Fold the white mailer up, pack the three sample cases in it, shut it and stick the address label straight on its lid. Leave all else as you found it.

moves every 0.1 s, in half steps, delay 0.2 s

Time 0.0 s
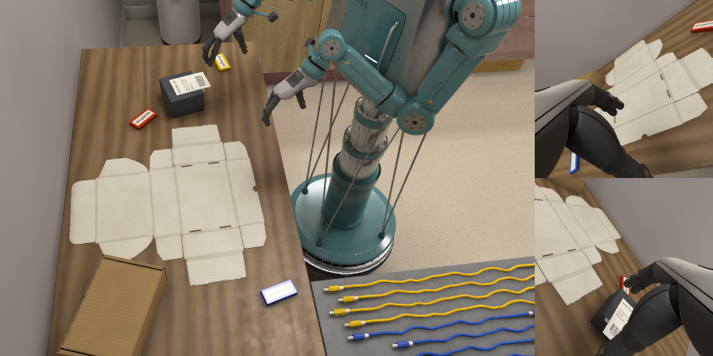C552 R483736546500600500414500449096t515488623i521606624m504606625e546712613 L524736490500600500586500551096t515512623i521394624m504394625e607719478

hold
R476478506504490501500t500506501i500494501m500494500 L478484479500508497500t500494501i500506501m500506500e469492466
R441446513510476501500t500511501i500489501m500488500 L443458446500522494500t500489501i500511501m500512500e429476432
R416426518514466502500t500511501i500488501m500488500 L417440424499530492500t500489501i500512501m500512500e407460418
R409420520514464502500t500512500i500488500m500488500 L411436422499532492500t500488500i500512500m500512500e404440400
R414418521514464502500t500512500i500489500m500488500 L413434423500534494500t500488500i500511500m500512500e409418381
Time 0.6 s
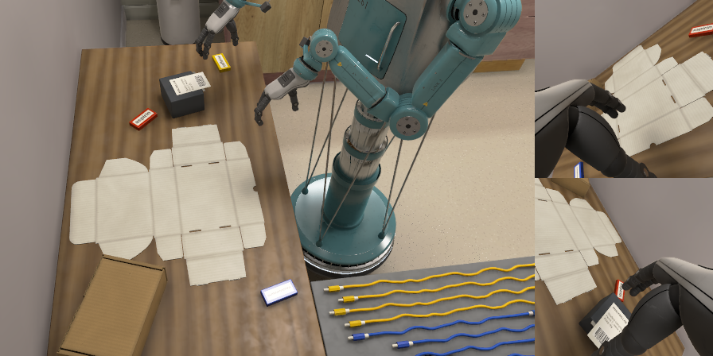C552 R475729548499600505421502439087t515496624i521597626m504598625e538709613 L516731483503600499591498542087t515504624i521403626m504402625e600717471

R417418521514464502500t500512500i500489500m500488500 L415434420500534494500t500488500i500511500m500512500e421398380
R415420520514464502500t500506500i500498500m500498500 L417436419501532493500t500494500i500502500m500502500e429390401
R414420521514464502500t501519498i500489499m500495499 L415434420501532493500t501481498i500511499m500505499e437396438
R436440517510474503500t500503500i500497500m500497500 L414434422501532493500t500497500i500503500m500503500
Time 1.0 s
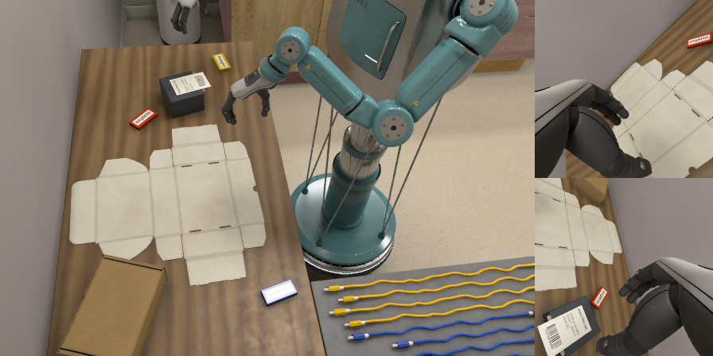C552 R456711553495599515440509421059t515509624i521584626m504584625e516696613 L498716466508600497598492518060t515491624i521416626m504416625e580700448

R472472508503488503500t500511499i500491499m500493499 L416436423498532493500t500489499i500509499m500507499
Rt499494500i500502500m500498500 L440454444498524496500t499506500i500498500m500502500
R500500500t500495500 L474480475
L494498495t500506501
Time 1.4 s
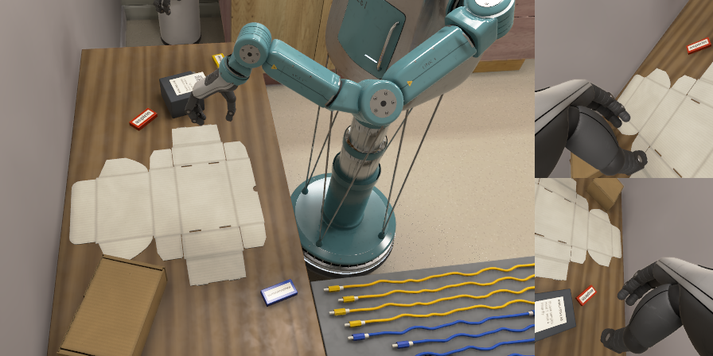C552 R445701556491598520453514413044t515519624i521577625m504580625e504685610 L480702449514599494599486495044t516481624i521423625m504420625e565677440

hold
hold
B503503506
B511512521
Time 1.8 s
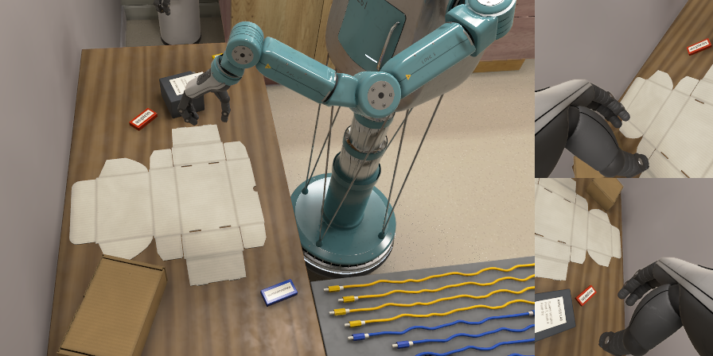C552 R445701556491598520453513413052t515513624i521580625m504580625e505685610 L478701448513599494599486492052t515487625i521420625m504420625e563673441

B520521538
R499500489503500500500 B526527548
B526527548
B520521537
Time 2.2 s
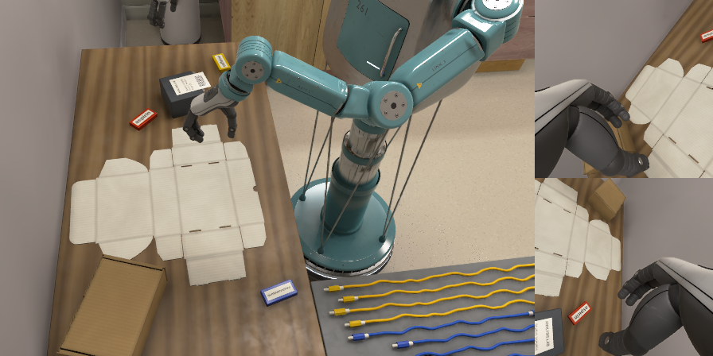C552 R441701530489598519462514409052t515513624i521580625m504580625e495685589 L485701425514599495599486503052t515487625i521420625m504420625e570673426

B510511519
hold
hold
hold
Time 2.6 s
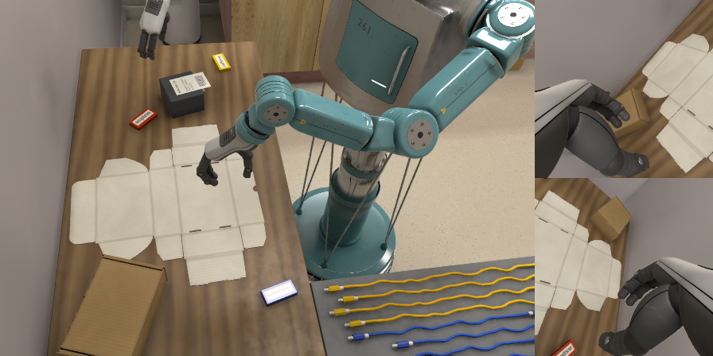C552 R440701509488597519469514406052t515513624i521580625m504580625e489685573 L492702408514599496599486510052t515487625i521420625m504420625e576673416

hold
hold
hold
hold
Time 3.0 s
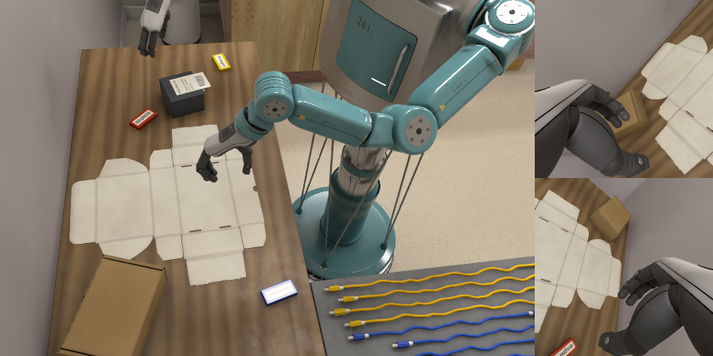C552 R440701511488597519468514406052t515513624i521580625m504580625e489685574 L491701409514599496599486510052t515487625i521420625m504420625e576673417

hold
R500506500 L500508500
R500516500e498510506 L500516500e499520502
R500524500e495520506 L500524500e496532502
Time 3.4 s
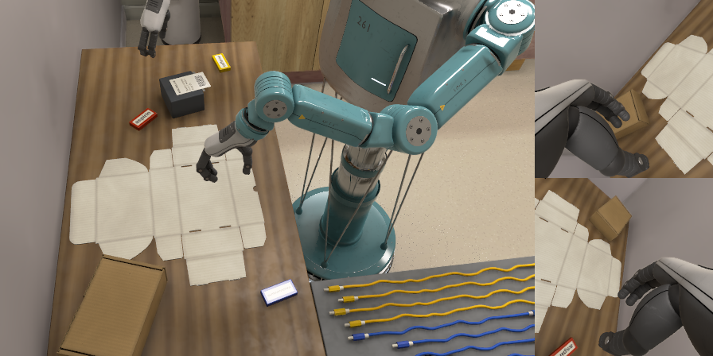C552 R440701511488598519468514406052t515513624i521580625m504580625e489685574 L491701409514599496599486510052t515487625i521420625m504420625e576673417

R500532500e495530503 L500532500e496540499
R498538499e496534505 L498540499e496544499
R500548500e496538507 L500548500e497550500
R500552500e498540509 L500552500e498552499
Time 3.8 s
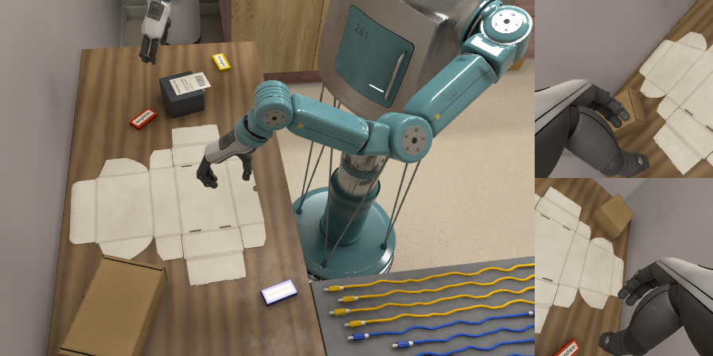C552 R440709511488597519468514406052t515513624i521580625m504580625e489691575 L491709409514599496599486510052t515487625i521420625m504420625e576682417

R500548500e498540506 L500550500e498552499
R500542500e496538505 L500544500e497548497
R500538500e495536503 L500536500e495544496
R500538500e495536503 L500536500e495544496
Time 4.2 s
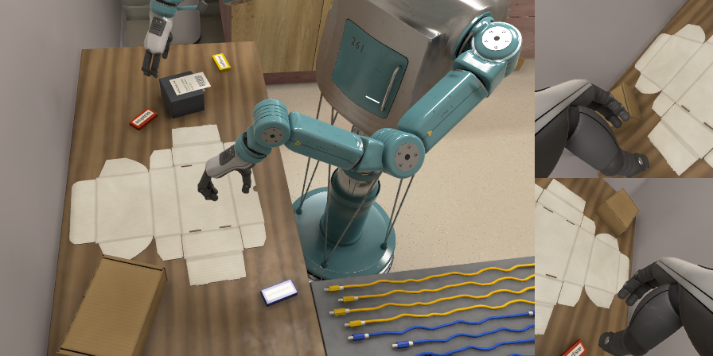C552 R440719511488598519468514406052t515513624i521580625m504580625e488700576 L491720409514599496599486510052t515487625i521420625m504420625e575693417

R500538500e495536503 L500538500e495544496
R500538500e494536500 L500538500501500498500e497544495
R500540500e495538503 L500540500e497546495
R500540500501500498500e493538502 L498540499e497548495
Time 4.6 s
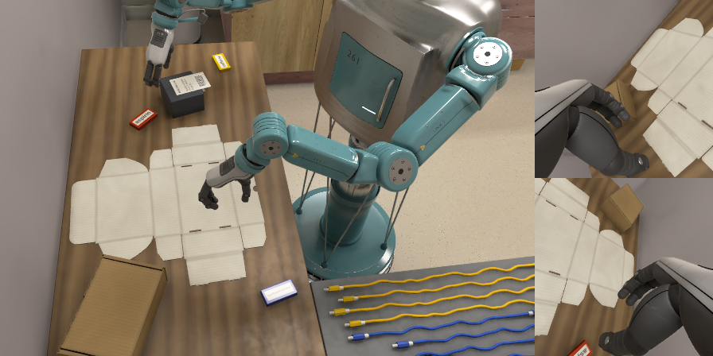C552 R440727511488597519468514406052t515513624i521580625m504580625e488706577 L491727409514599496599486510052t515487625i521420625m504420625e575700416

R499542502e493538502 L500544500e497550495
R498542499e495538503 L500542500e497550495
R500542500e496540505 L500542500e497550495
R500540500e496538505 L500540500e495550493
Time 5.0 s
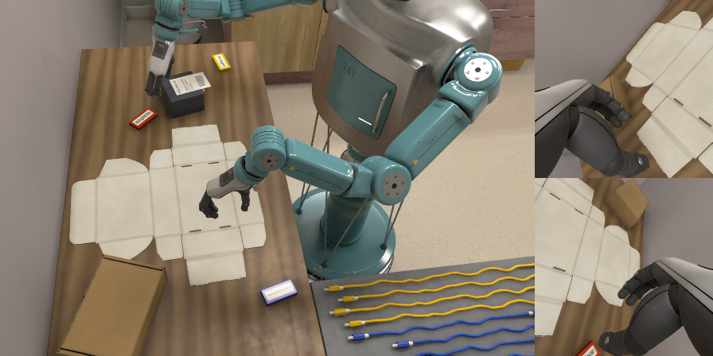C552 R440737511488597519468515406052t515513624i521580625m504580625e486717578 L491737409515599496599486510052t515487625i521420625m504420625e574714415

R500542500e495538506 L500542500e497550495
R500540500e495538506 L500540500e495548493
R500542500e496538505 L500542500e495550493
R500538500e493538505 L498538499e495548493
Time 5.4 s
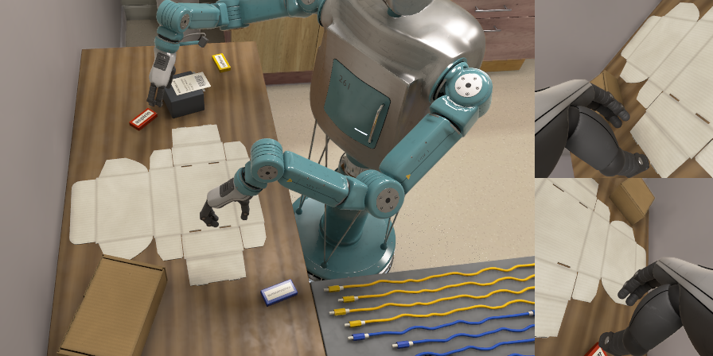C552 R440746511488597519468515406052t515513624i521580625m504580625e485725579 L491746409515599497599486510052t515487625i521420625m504420625e573725413

R500542500e495538506 L500542500e495550493
R500542500e495536506 L501540498e496550492
R500540500e495536506 L500540500e495550493
R500538500e495534506 L500538500e494548492
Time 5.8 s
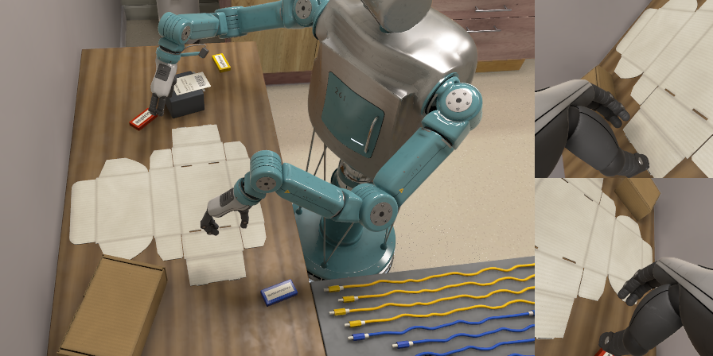C552 R440755511488597519469515406052t515513624i521580625m504580625e484733580 L491755409515599496598486510052t515487625i521420625m504420625e572736412

R500540500e494534508 L499540502e495550493
R500538500e494534508 L500538500e494550492
R500538500e494532508 L500538500e494552492
R500536500e494530510 L500534500e494550492
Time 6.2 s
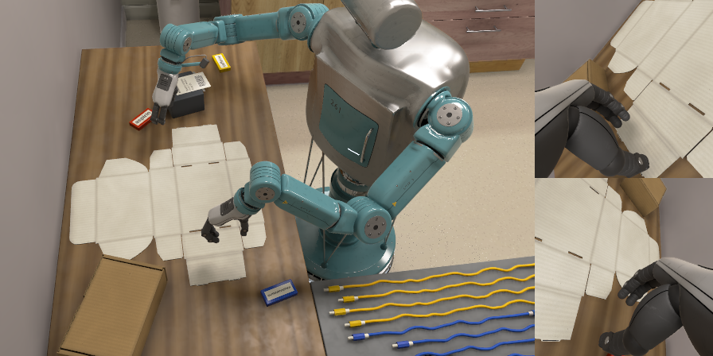C552 R440763511488597519469515406052t515513624i521580625m504580625e483739581 L491763409515599496599486510052t515487625i521420625m504420625e571744410

R500528500499500502500e492526509 L502528501e491546492
R500518500e494516508 L502518501e492534494
R502510501e496504507 L502510501499500502500e497518497
Re499496504 L500502500
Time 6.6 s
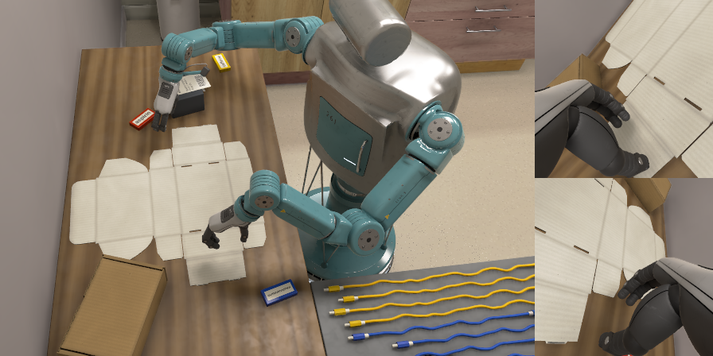C552 R440770511488597519468514406052t515513624i521580625m504580625e481746584 L491770409515599496599486509052t515487625i521420625m504420625e569756408

hold
hold
R500520500 L465520491e489478491
R501538498 L433538483501500498500e475456486
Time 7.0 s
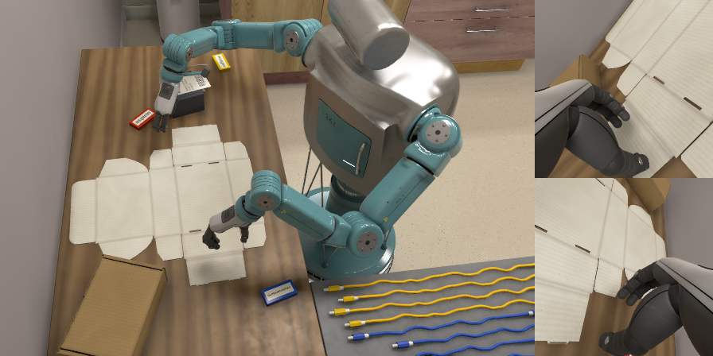C552 R440770511488597519468514406052t515513624i521580625m504580625e481745584 L491770409514599496599487510052t515487625i521420625m504420625e569757408

R498544499 L420544477e461452503
R500544497 L420544477
R501542498 L427542480
R501540498 L438542484e453454528
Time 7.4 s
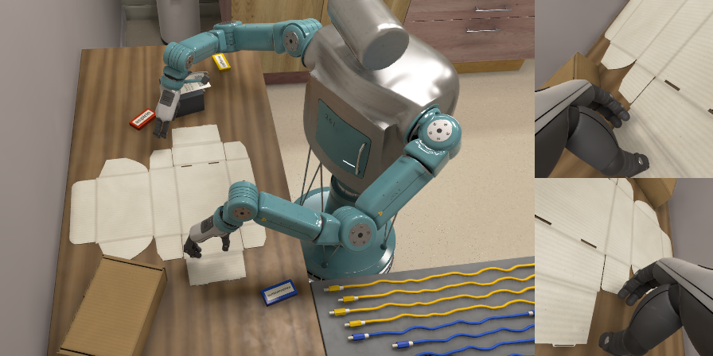C552 R440778510488597519468514406052t515513624i521580625m504580625e484749585 L476778405515599497598485510052t515487625i521420625m504420625e561747409

R501536498 L461538490e474464512
R504532498 L488532495499500502500e496490499
R514520499 L509520505e512512489
R521510500 L519512508
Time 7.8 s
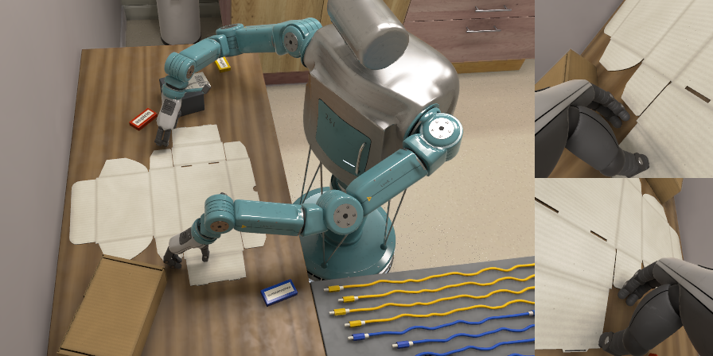C552 R440785510488598519468514406052t515513624i521580625m504580625e485751585 L467785403515599496598485509052t515487625i521420625m504420625e555740413

R516510500 L515512507
hold
R504510501503500497500i502502501 L506512502
Li501502501
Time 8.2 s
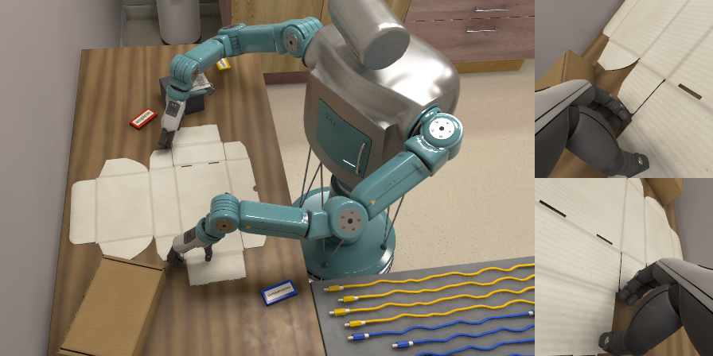C552 R443786510487598517468513406051t515513624i520579625m504580625e487752586 L469786404513599496599487510053t515487625i521418625m504420625e558743411

Li501503501
Ri502503501 B499500500
Ri502503501 B494504499
Ri503503501 L504512501i501504500 B485512496
